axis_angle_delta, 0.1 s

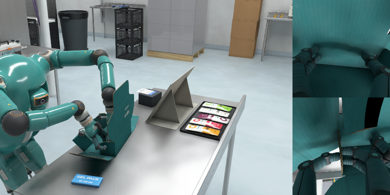R 555 -140 46, 55 8 -83, -2 100 8, 0, tips 0 -9 129, 12 6 131, -12 6 130. L 552 8 19, 14 -1 -99, -2 100 -2, 95, tips 0 56 145, 12 -57 145, -12 -55 147. Base. Camera 1009 -1302 797, -21 90 -37, 97 23 1

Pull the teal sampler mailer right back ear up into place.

right position: -0.4 -0.1 -1.1; rotation: 0.09 0.99 -0.08 0.9; thumb: 0.0 1.5 -1.2; index: 0.0 -1.3 -0.9; middle: 0.0 -1.3 -0.8
left position: 0.0 0.5 1.4; rotation: 0.98 -0.20 0.00 0.7; gripper: 7.0; thumb: 0.0 -1.8 0.1; index: 0.0 1.5 0.2; middle: 0.0 1.4 0.0
base: 0.0 0.0 0.0
